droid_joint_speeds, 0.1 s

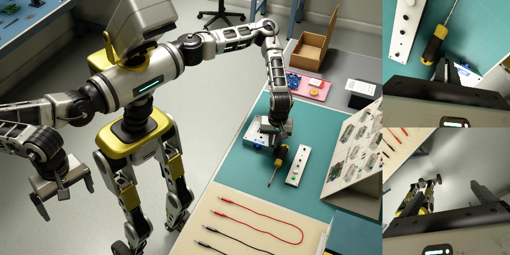R joints 10 111 12 112 118 -102 25, 310 -394 1199, 0 0 -100, 0 -100 0, 110. L joints 88 76 -110 113 81 -70 -10, 363 351 905, 0 0 -100, -76 -65 0, 8. Torso joints 473. Base. Camera 936 -515 2005, -54 45 -71, 65 76 -2

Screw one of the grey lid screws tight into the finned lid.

[0.00, 0.00, 0.00, 0.00, 0.00, 0.00, 0.00, 0.00, -0.05, 0.00, 0.06, 0.00, -0.01, -0.02, -1.91, 1.00, 0.000, 0.000, 0.000, 0.00]
